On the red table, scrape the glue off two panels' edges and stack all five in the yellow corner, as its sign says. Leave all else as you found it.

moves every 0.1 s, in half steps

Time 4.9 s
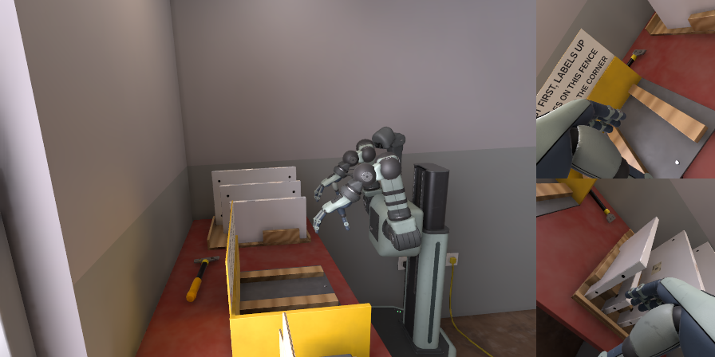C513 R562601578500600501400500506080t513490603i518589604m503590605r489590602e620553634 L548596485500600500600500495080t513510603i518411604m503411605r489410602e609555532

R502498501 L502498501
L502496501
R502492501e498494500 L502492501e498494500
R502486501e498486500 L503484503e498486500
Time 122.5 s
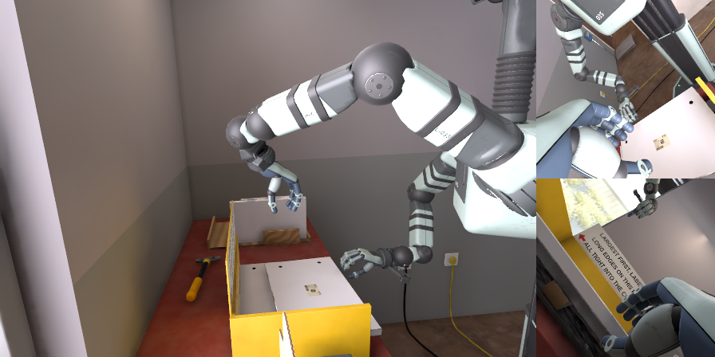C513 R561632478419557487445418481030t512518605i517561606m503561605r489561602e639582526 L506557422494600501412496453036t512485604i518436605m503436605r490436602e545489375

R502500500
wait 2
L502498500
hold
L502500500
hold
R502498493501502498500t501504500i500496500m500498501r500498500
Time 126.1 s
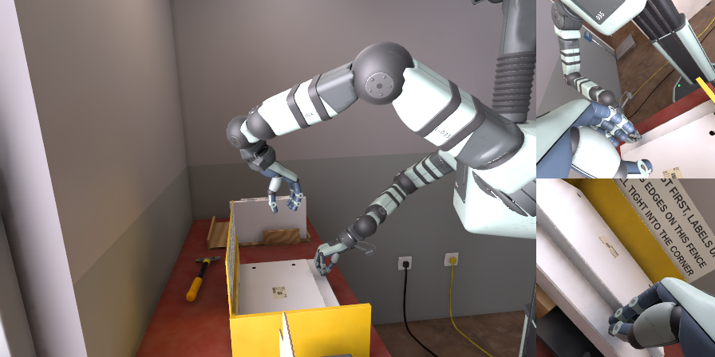C513 R540631479474596498404474490000t512534604i518541605m504541604r490542602e628571531 L506557423494600501412495453036t512485604i518436605m503436605r490436602e546489375

R492500605t500504499i499500500e526464528
R491498603e521468524
R491496603i500500499e517472518
R478498590t501504498e498482509
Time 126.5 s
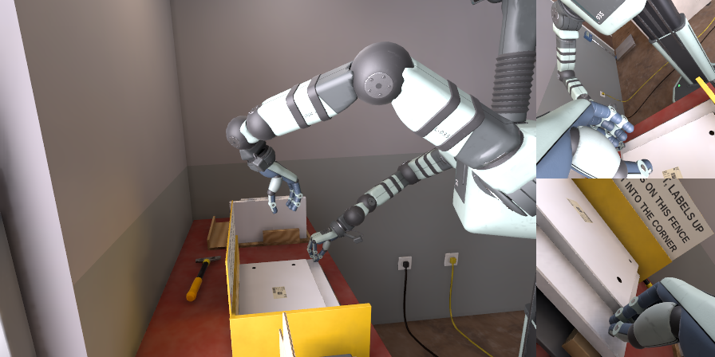C513 R538631503474596498404474490000t512534605i518541605m504541604r490542602e634564537 L506557423494600501412495453036t512485604i518436605m503436605r490436602e546488375

R444500554e459496492
R414502518e425512474
R398502495e409516459
R401502486500500500500i500501500e409512451
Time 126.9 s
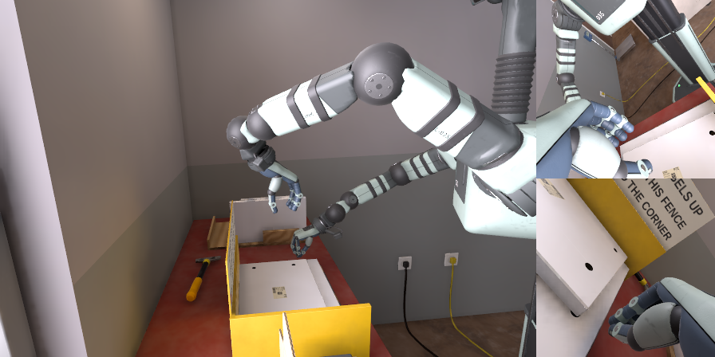C513 R521632510474596498404474490000t512534604i518540605m504541604r490542602e621565532 L506557423494600501412495453036t512485604i518436605m503436605r490436602e546489375

R422500487t500504499e424506453
R448500491e445504462
R476498496
hold
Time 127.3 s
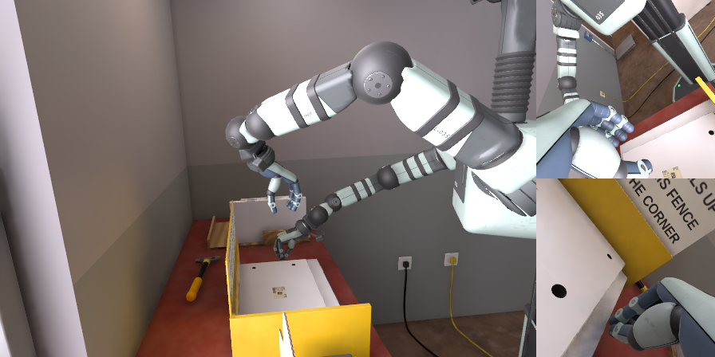C513 R508632508474597498404474490000t511534604i518540605m504541604r490542602e609565525 L506557423494600502412496453036t512485604i518436605m503436605r490436602e546488375

hold
R504500499
hold
hold
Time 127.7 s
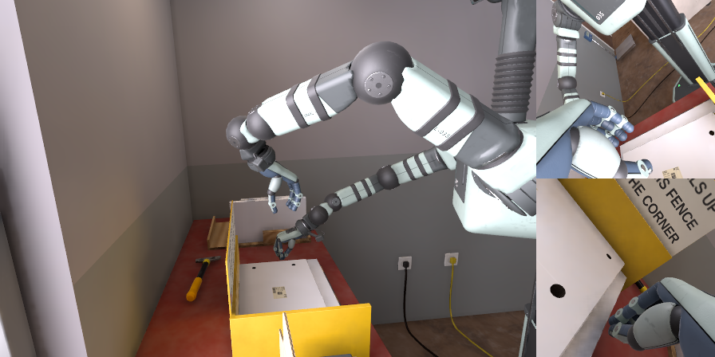C513 R508632508474596498404474490000t511534604i518540605m504541604r490542602e609566525 L506557423494600501412496453036t512485604i518436605m503436605r490436602e546488375

R502500501
hold
hold
hold
R501498481t500504498
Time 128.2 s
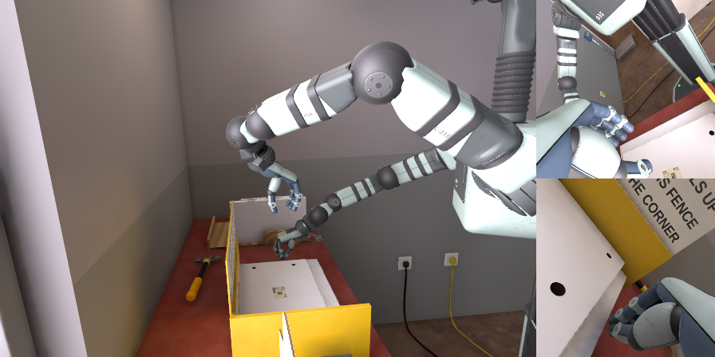C513 R508633508474596498404474490000t511534604i518540605m504541604r490542602e609566525 L506557423494600501412496453036t512485604i518436605m503436605r490436602e546488375

R501498465
R501500456
R501500456
R498500459
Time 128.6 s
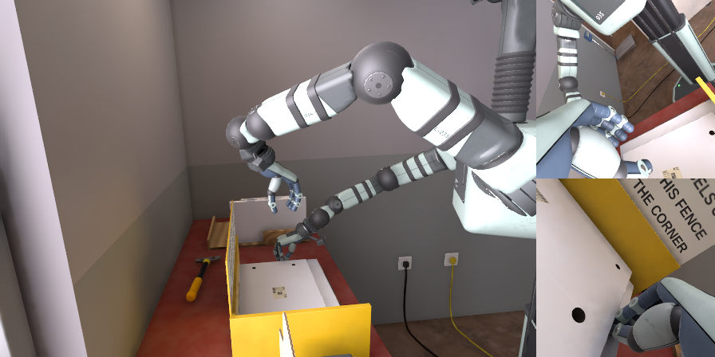C513 R508633501474596498404474491000t511533604i518540605m504541604r490542602e608567524 L506557423494600501412496453036t512485604i518436605m503436605r490436602e546488375

R495500458i501502500
R489498464e482510478
R483498467e477510475
R486498469t501504499
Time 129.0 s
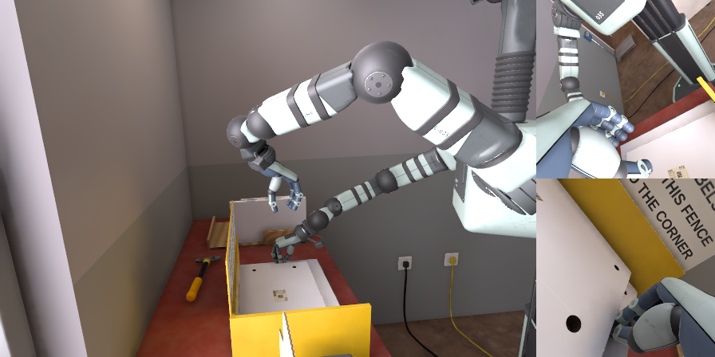C513 R506633497474596499404474492000t510533604i518537603m504542604r490542602e606568521 L507557424494600501412495453036t512485604i518436605m503436605r490436602e546488375

R491498473i501506502
R495498487t502510497i501504501m500498500
R497496505t504523489i501497497m500494497
R500490515t503516493i501499498m500496498
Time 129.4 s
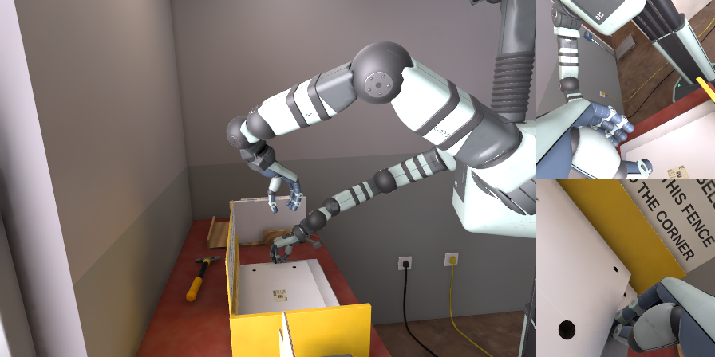C513 R505633498474596498404474490000t510535603i519537604m503541605r490542602e605567521 L506557423494600501412495453036t512485604i518436605m503436605r490436602e546488375

R503486518t501505498i501503500m500499499
R503490514t500497501i500507502m500499500
Rt500496501
hold
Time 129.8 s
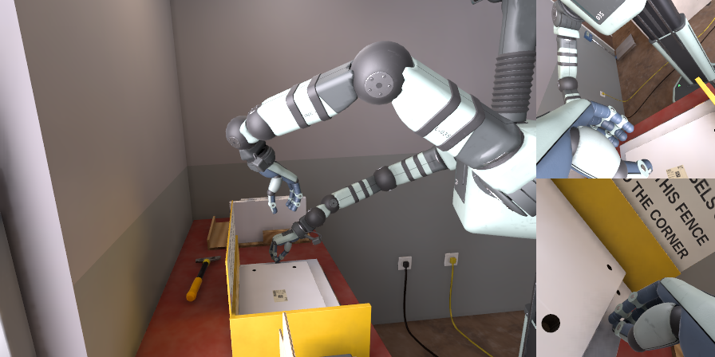C513 R505631500474596498404474490000t511537602i520542604m503543606r490542602e605566522 L506557422494600501412496453036t512485604i518436605m503436605r490436602e546488374

Ri499500500
Ri499499500
Rt500501500
R502496500
hold
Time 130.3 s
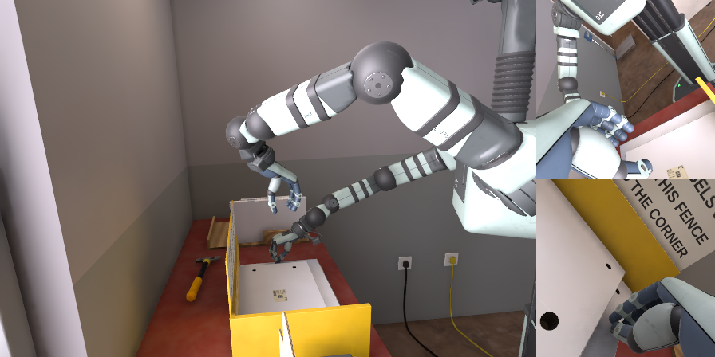C513 R504631500474596498404474490000t511536602i519543605m503542605r490542602e605566522 L506557423494600501412496453036t512485604i518436605m503436605r490436602e546488375

Ri500499500
Rt499501500
hold
Ri499498499
R507480502
R511448510
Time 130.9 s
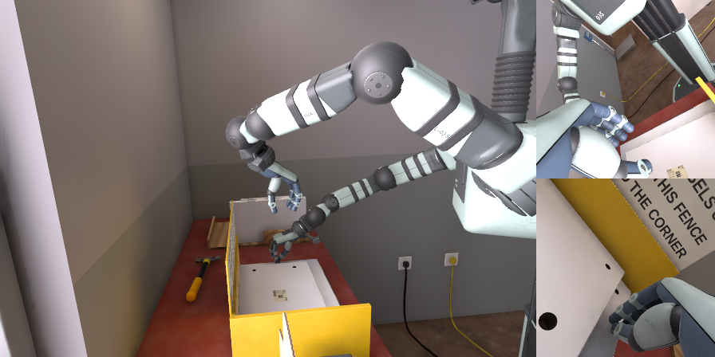C513 R505629501474596498404474490000t511536603i519542605m503542605r490542602e606565523 L506557423494600501412496453036t512485604i518436605m503436605r490436602e546488375

R514424523498508499500t499499501i500501501m500501500r500503501e514470530 L507494496500494500500
R518416539495520495500t499488502i501511502m500508500r500508501e518470530 L512486491500486500500
R518418547494528493500t499477502i502522501m499524502r500523501e513468526 L515480486500480500500
R517422549494534491500t500475501i500523500m501524500r500525500e507466519 L514478484500478500500
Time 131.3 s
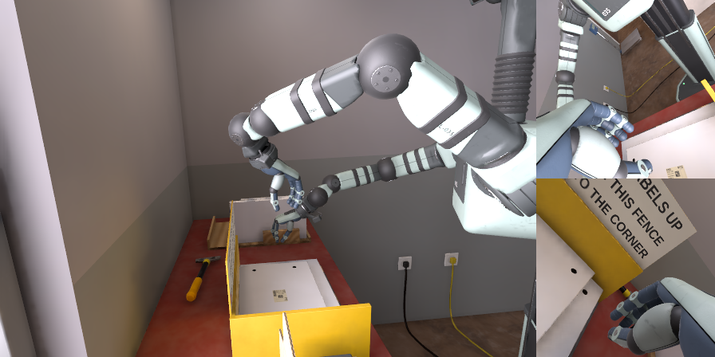C513 R508613508476597498403476503013t510526605i520552607m503551606r489551603e610558530 L508555421494600501417496445036t512485604i518436605m503436605r490436602e548486371

R515428552492536492500t501483500i499518499m501517499r500518499 L514478484500476500500
R513436552492536492500 L514478484500476498500
R514444554492536492500t501497499i499503499 L516476483500476498500
R516454554490536494500t501499500m500501500 L516476483500476500500
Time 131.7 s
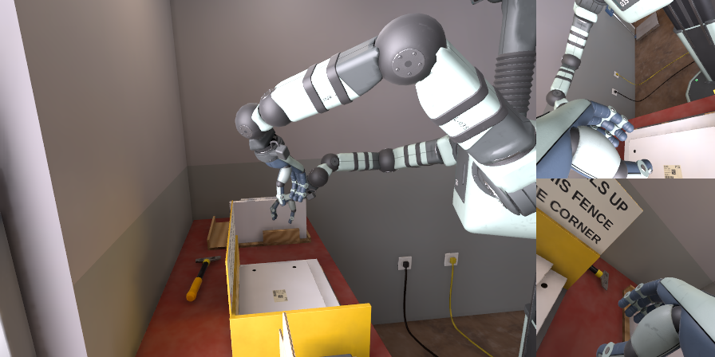C513 R511599520481598498407483531046t511510605i519569606m504568605r489569602e610551533 L510550418495600500428497431036t512485604i518436605m503436605r490436602e552481364

R516464554490538494500i499500500 L516476483500476500500
R516474554490538494500t501500500e488494495 L516476483500476498500
R516486554491536496500t501501500i499499500e490498494 L514478484500476498500
R516496554491536496500t501501500i500499500 L514478484500476500500
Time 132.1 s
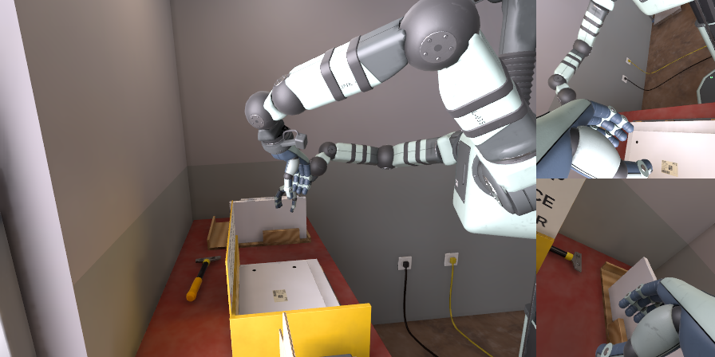C513 R514593532484599496419489557046t512510605i518569606m504568605r489569602e609548533 L513545415497600499442497419036t512485604i518436605m503436605r490436602e558478357

R516496554489536497500 L515478486500476500500
R515494552489536499500 L515476486500476500500
R516490554489536499500 L516476483500476500500
R516486554489536499500 L516478483500474498500
